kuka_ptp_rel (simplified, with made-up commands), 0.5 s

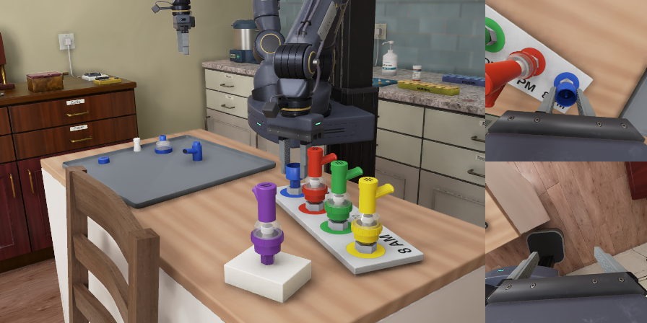R joints 11 -1 9 109 -21 72 4, 351 -294 237, 0 0 -100, 0 -100 0, 110. L joints 79 26 23 87 -25 54 -14, 262 627 67, 0 0 -100, 55 -84 0, 38. Torso joints 535. Base. Camera 620 1621 421, -23 -93 -30, -97 25 -3

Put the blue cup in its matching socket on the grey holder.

R: PTP_REL {A1 0.03, A2 -0.03, A3 -0.03, A4 0.02, A5 0.02, A6 -0.02, A7 -0.07}
L: PTP_REL {A1 4.07, A2 1.01, A3 5.92, A4 0.23, A5 -3.79, A6 0.69, A7 -20.41}
L: GRIP(35.3)
